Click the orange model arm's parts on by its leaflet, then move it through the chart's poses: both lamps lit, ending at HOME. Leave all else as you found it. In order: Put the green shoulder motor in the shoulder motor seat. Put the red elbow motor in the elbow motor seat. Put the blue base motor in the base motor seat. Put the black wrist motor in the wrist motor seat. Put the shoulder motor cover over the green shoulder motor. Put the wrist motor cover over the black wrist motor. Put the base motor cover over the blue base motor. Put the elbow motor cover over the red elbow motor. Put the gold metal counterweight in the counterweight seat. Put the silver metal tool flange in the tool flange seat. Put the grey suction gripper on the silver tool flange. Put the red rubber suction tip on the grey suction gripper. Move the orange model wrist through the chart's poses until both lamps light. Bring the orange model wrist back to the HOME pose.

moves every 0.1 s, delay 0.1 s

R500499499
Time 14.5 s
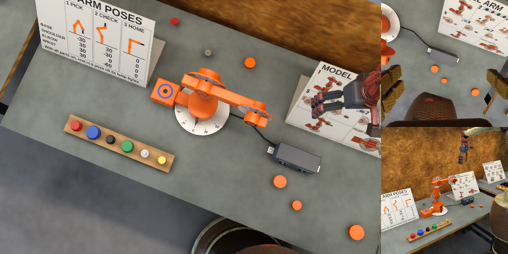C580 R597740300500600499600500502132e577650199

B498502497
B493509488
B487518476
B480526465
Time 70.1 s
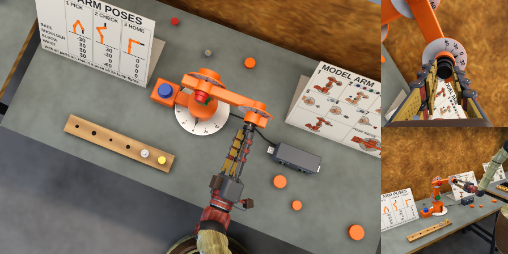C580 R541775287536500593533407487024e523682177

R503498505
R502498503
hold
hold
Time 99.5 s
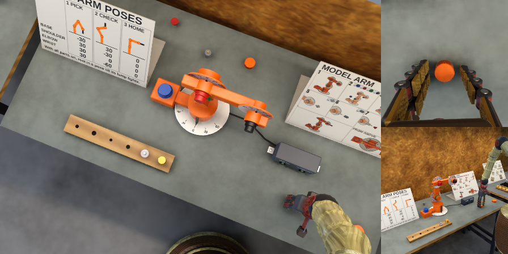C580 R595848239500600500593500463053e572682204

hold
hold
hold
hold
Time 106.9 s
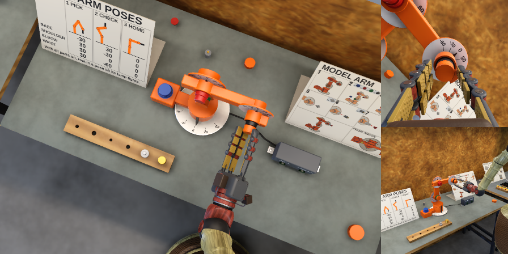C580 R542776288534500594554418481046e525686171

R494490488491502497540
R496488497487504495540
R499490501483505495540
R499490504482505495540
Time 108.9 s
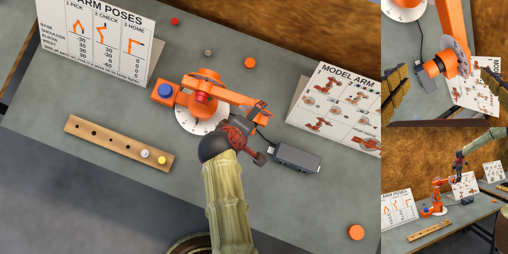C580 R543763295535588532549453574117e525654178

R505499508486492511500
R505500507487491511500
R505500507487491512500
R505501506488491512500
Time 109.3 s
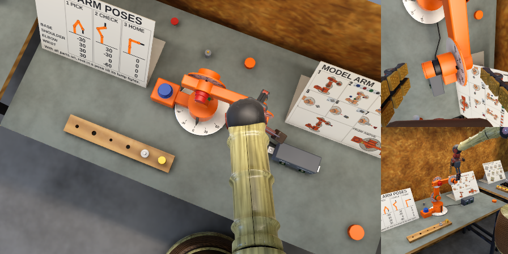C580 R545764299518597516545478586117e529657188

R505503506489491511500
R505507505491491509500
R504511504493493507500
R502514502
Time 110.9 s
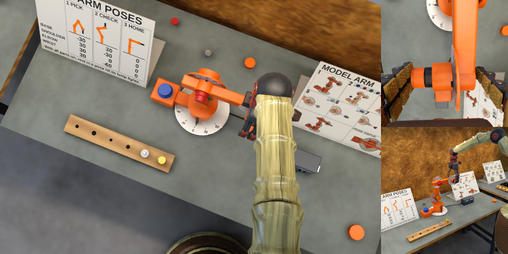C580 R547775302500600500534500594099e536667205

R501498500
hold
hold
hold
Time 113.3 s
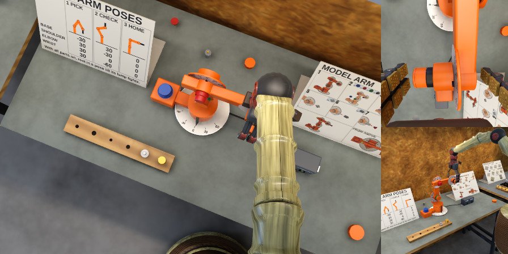C580 R547775303500600500534500594117e536667205

R501494499
R501485499
R502474497
R504466495
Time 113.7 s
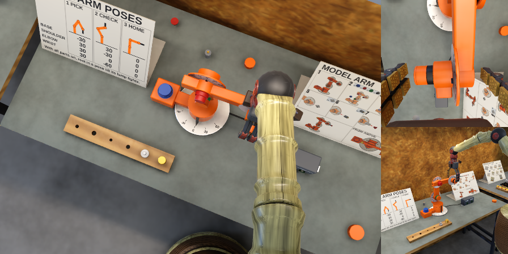C580 R547771303500600500534500594117e536666204

R512471488500501500500
R526488477499502500500
R537508469499504501500
R541520466499506501500
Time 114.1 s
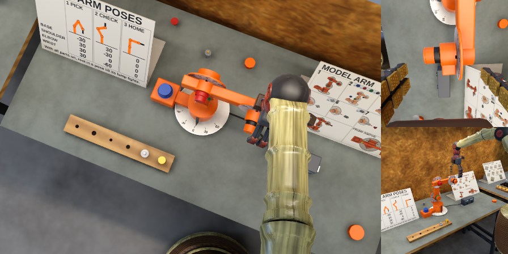C580 R554763296500600500535500594117e537662198

R540525467498507500500
R538527467498508500500
R538528468498508500500
R539527468498509499500
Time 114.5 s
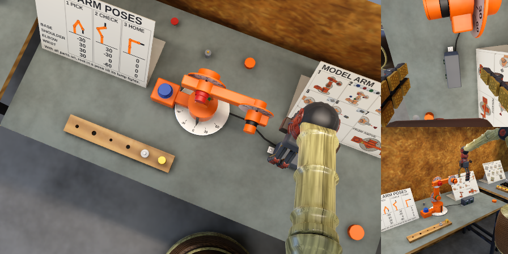C580 R570775283498600498545503589117e544661193

R539527468498509499500
R539527468499509499500
R539527467499509499500
R539526467499509499500
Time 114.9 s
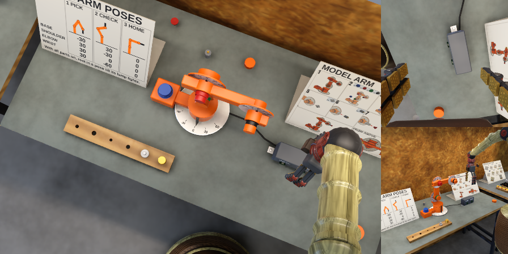C580 R587787270498600496556504583117e551662191

R540525467500510499500
R540524467500510499500
R539523467500510499500
R539523466500510499500
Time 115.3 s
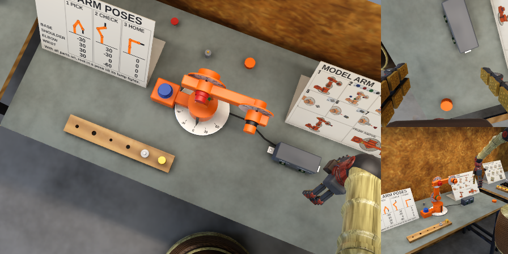C580 R603798257498600496567504574117e559664189

R539524466500511498500
R538524465501511498500
R537524465501511498500
R538523465501511498500
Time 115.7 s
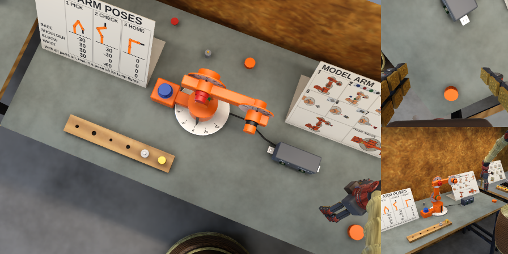C580 R619808243498600498578503563117e569667187

R537524466501511498500
R536525466501512498500
R534527467501511499500
R531529469501509499500
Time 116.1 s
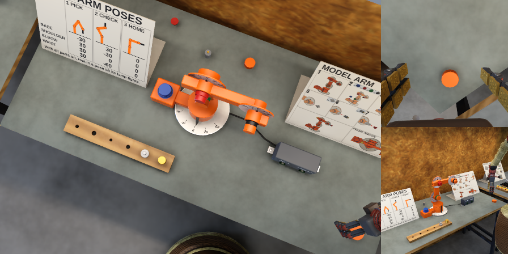C580 R635819229499600499587501549117e580672184

R526529473501506498500
R520527479
R513524486500501498500
R506521493500501499500
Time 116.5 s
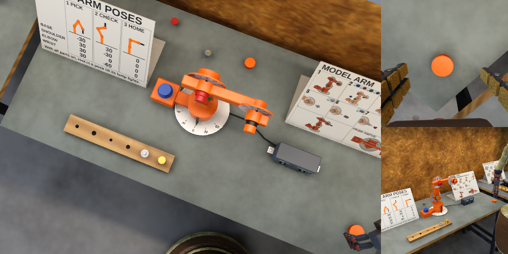C580 R646832219500600501591500542117e591680181

R502514497
hold
hold
hold
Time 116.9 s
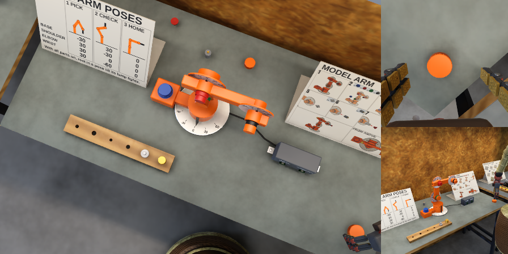C580 R647837218500600501591500541117e594684182

hold
hold
hold
R498498500
hold
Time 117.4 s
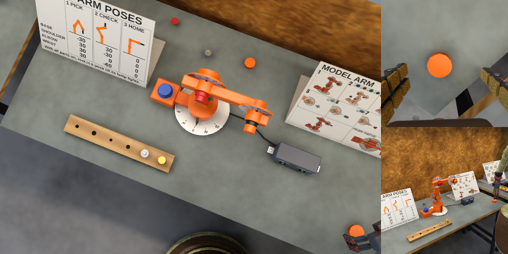C580 R647837218500600501591499541117e594684182

hold
hold
R496505497500500500460
R493513496499500500460
R493519495499500500460
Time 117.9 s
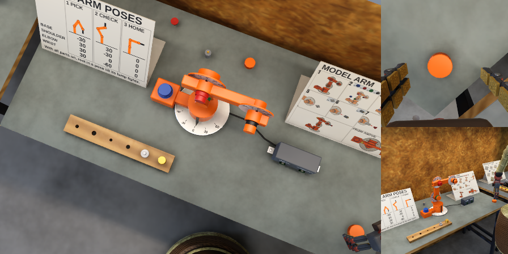C580 R646838218500600501591499541117e594684182

R496519497
R497516498
R498511499500500500460
R498505499500500500463
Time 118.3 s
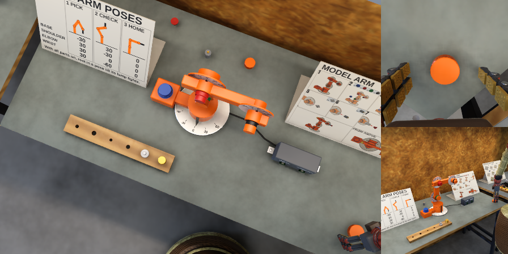C580 R645846216500600500591500542108e597689184

hold
hold
hold
hold
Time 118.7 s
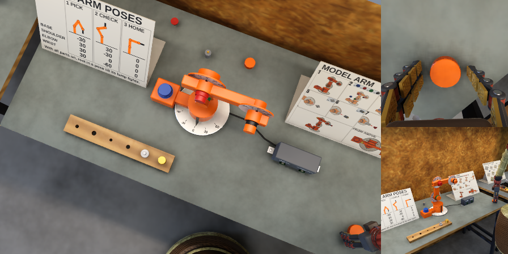C580 R645848216500600500591500542072e598690185

hold
R499499500500500500468
hold
hold
R499498499
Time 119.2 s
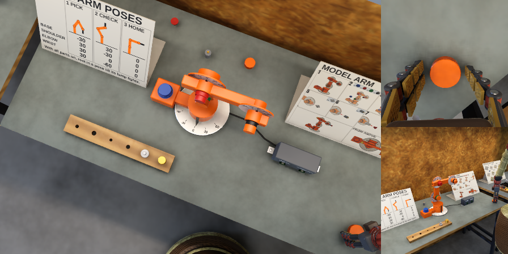C580 R645848216500600500591500542071e598690185

hold
hold
hold
hold
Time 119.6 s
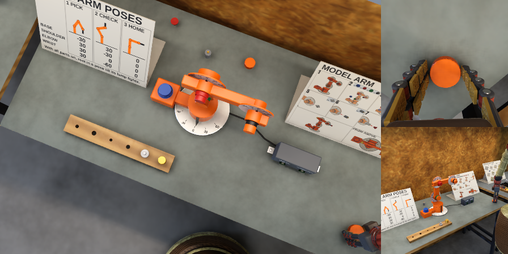C580 R645848216500600500591500542053e598690185

hold
hold
R498493500e501497502
R498483500e497490499
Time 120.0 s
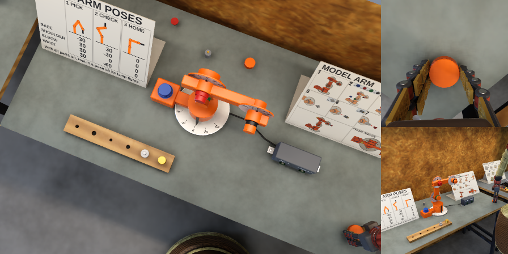C580 R645848216500600500591500542049e598690185

R494472501
R485467502
R475463506
R463464509
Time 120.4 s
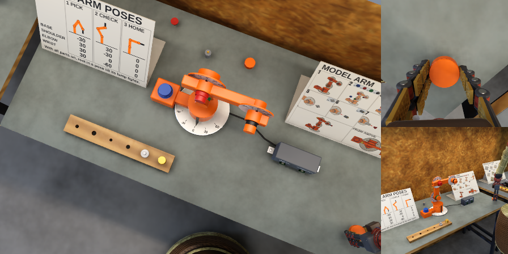C580 R642839217500600500591500541049e593683183

R455467511
R450471512
R448473512
R447475512
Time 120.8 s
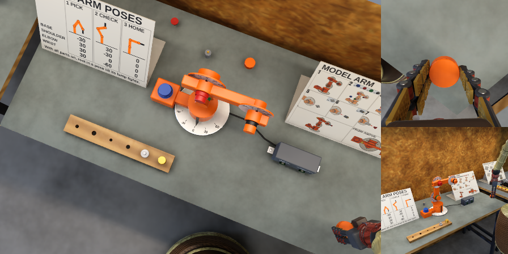C580 R625825221501600500591499541049e578671181

R447475512
R447475512
R447474513
R447474513
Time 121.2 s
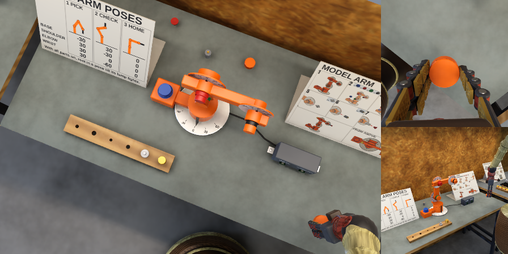C580 R603816226501600499591499541049e563662179

R447475512
R447475512
R448475512
R448474513
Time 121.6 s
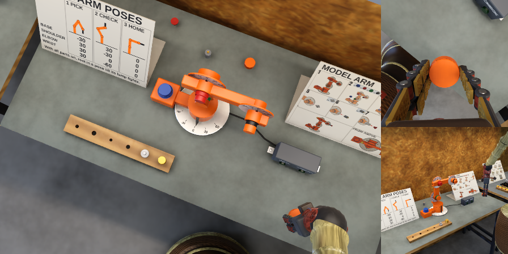C580 R581806231501600499591499541049e548656174

R450475512
R454476511
R460479510
R467483508
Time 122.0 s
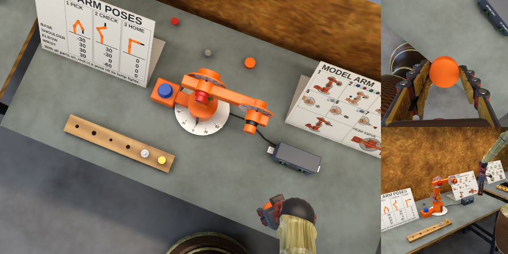C580 R561796237502600500591499541049e538651168

R478488505
hold
R499497500
hold
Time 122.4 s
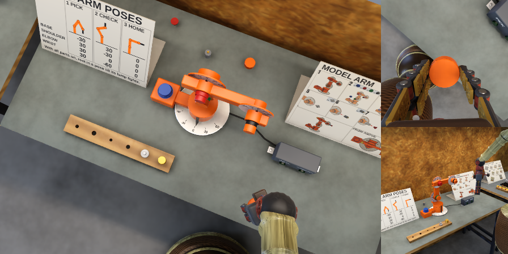C580 R551791239501600499591499541049e534650165

hold
hold
hold
R501499498
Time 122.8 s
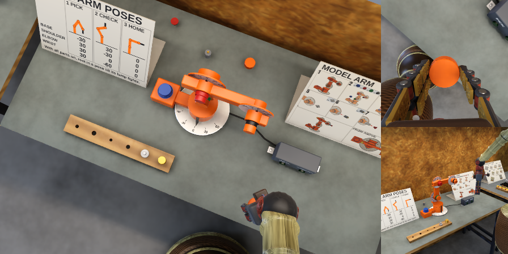C580 R551791239500600499591500541049e534650165

hold
hold
R501498498
hold
hold
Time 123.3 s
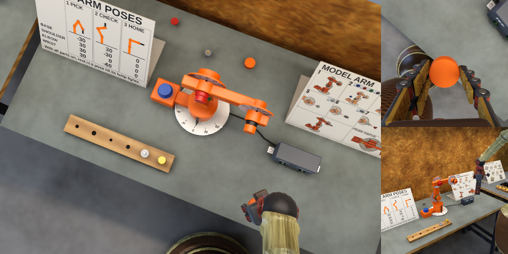C580 R551791239500600499591500541049e534650165

B503505500
B509515500
B515526500
B520535500
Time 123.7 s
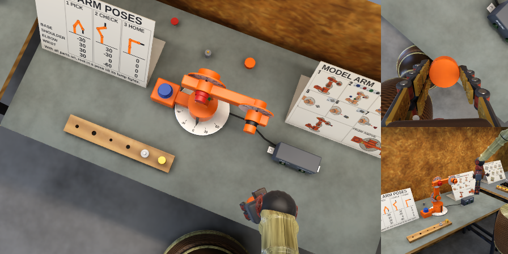C580 R549791242500600500591500541049e533650167

B524544499
B529551499
B532556500
B533558500
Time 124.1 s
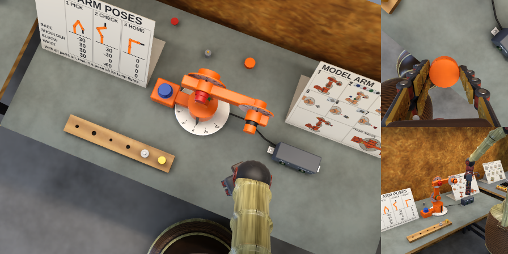C580 R535791259500600500591500541049e520650183

B533559500
B533558500
B531555500
B528549500
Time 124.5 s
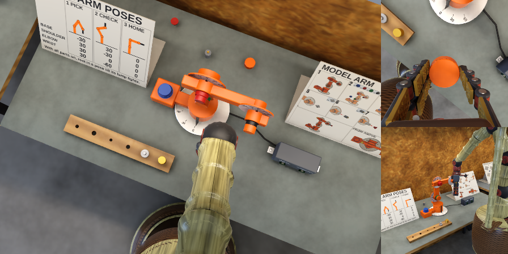C580 R517791281501600499591500541049e502650204

B523541500
B518532500
B513522499
B507511500
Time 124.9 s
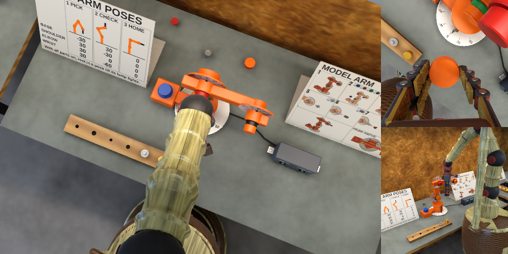C580 R505791295501600499591500541049e489650219

hold
hold
hold
hold
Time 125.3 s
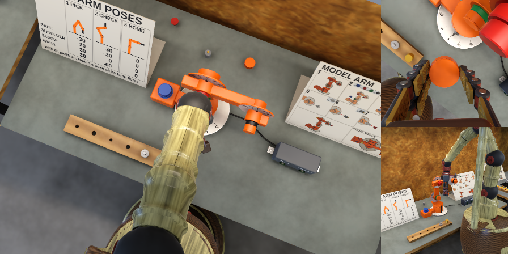C580 R505791296500600500591500541049e487650221

R494503507
R489508511499500499500
R480513511497501497500
R473516509495502494500
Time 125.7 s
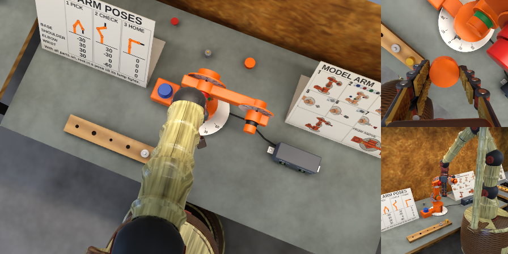C580 R501793299502600498591499541049e487651225

R466520510494502493500
R463522516495502494500
R465524526496502496500
R470523535498501498500
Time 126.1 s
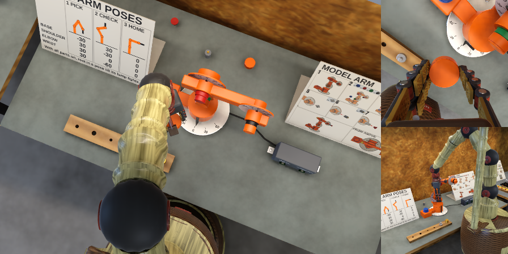C580 R487802305512599490592493539049e481656239

R477520542501501501500
R483517545504500504500
R492513546507500506500
R499511545508499508500
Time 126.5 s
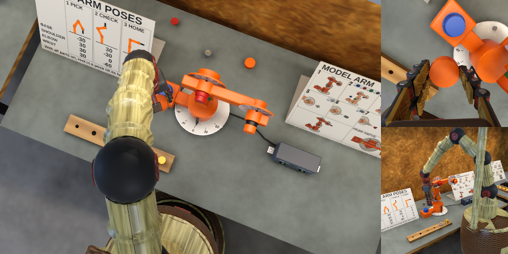C580 R477811323510599490592494538049e476666256

R505512538508499508500
R507515528507499506500
R506516516505500504500
R504513507
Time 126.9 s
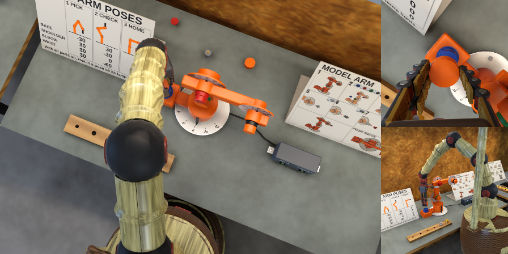C580 R478818338501600498592499538049e479673265

R503507502
hold
hold
hold
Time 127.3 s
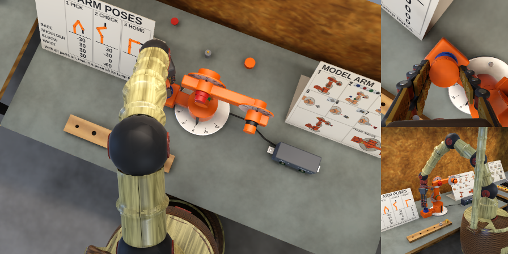C580 R479821339500600500592500538049e480675267

hold
hold
R501500498
R501502498
R502503497
